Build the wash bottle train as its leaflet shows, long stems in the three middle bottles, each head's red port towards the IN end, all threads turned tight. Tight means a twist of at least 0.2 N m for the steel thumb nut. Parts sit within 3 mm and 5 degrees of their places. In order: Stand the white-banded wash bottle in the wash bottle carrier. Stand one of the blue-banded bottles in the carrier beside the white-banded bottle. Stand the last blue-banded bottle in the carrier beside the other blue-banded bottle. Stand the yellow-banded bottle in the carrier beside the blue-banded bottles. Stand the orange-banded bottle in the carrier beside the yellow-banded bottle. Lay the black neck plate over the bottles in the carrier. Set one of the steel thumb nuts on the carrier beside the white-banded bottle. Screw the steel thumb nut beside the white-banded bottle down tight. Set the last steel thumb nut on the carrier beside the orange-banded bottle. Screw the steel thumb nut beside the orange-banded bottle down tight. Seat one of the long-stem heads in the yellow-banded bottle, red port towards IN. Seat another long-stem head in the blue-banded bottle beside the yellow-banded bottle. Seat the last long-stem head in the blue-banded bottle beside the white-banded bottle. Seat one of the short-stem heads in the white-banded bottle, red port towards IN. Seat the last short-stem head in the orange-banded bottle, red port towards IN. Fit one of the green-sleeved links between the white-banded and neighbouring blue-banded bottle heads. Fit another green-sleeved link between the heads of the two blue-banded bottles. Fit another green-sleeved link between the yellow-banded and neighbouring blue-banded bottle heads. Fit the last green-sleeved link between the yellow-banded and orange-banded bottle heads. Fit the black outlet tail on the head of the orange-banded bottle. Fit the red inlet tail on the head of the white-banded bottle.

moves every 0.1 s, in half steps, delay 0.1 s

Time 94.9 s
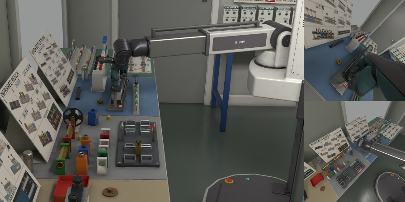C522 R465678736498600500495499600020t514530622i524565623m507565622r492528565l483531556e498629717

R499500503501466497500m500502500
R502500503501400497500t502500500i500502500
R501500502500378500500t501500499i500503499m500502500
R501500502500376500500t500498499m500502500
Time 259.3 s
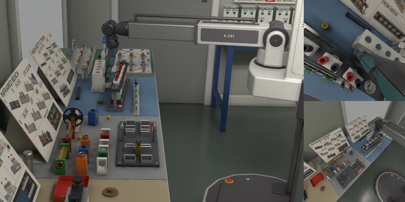C522 R470686804572570495431572510026t556604575i527640592m504649597r482641593l460620581e478631801

R500504500
hold
R500504500
R499500503
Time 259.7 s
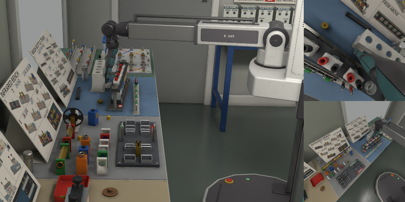C522 R470687803572570495431572510026t556604575i527640592m504649597r482641593l460620581e478632801

hold
hold
R500500500
hold
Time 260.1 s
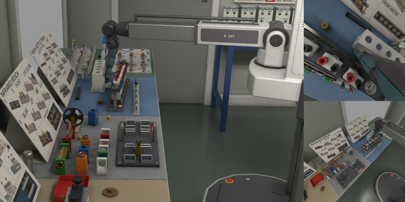C522 R470687803571570495431572510026t556604575i527640592m504649597r482641593l460620581e478631801

hold
hold
hold
R499502503
hold
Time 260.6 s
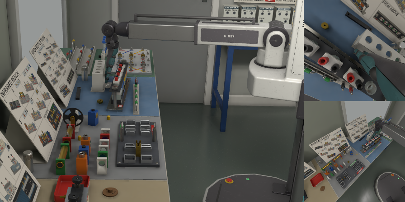C522 R470687803571570495431572510026t556604575i527640592m504649597r482641593l460620581e478632801

R501504502
R502504506
R502504511
R503502515i499500501
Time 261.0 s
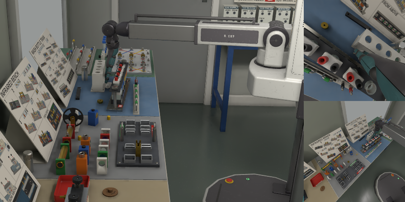C522 R470687804571570495430571509026t556604575i528640592m504649597r482641593l460620581e478632801

R503502519501500497500
R503502519i497499501
R502504518
R502502518
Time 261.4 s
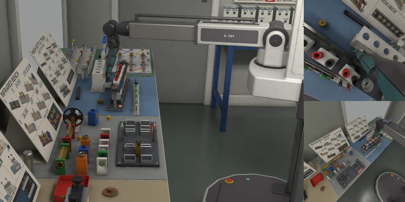C522 R471687807571570495430571509026t556604575i528640592m504649597r482641593l460620581e479632804

R503504519
R505502518
R505502518i498499502
R504502517i499500501
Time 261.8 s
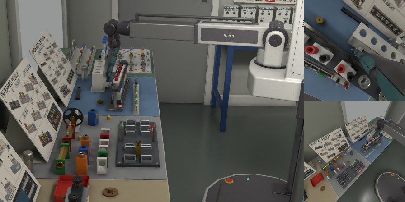C522 R471687811571570495430571509026t556604575i526640592m504649597r482641593l460620581e479632807

R501502516502500499500i501500500
Ri502500499
R500500504i502501499
hold
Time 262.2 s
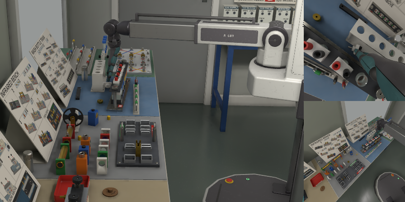C522 R472688813572570495431572510026t556604575i526640593m504649597r482641593l460620581e479632809

hold
R499490498494500499500
R496482493487500499500
R492480488482500498500
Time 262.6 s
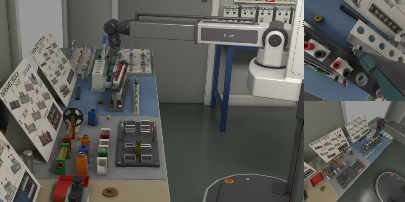C522 R472686813572569494431572508026t556604575i527641592m504649597r482641593l460620581e479632810

R491484482481502496500
R491494482483502496500
R493502485486500497500
R496510491490500499500
